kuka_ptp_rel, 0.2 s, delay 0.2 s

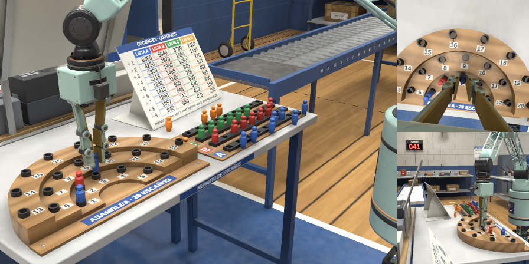R joints -46 51 83 0 46 45, 662 644 923, 0 0 -100, 0 -100 0, 20. Torso joints 150. Base. Camera -308 1374 1487, 59 -71 -39, -76 -64 0

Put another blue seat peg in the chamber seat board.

PTP_REL {A1 -0.01, A2 0.09, A3 0.05, A4 0.00, A5 -0.15, A6 0.00}
GRIP(10.9)
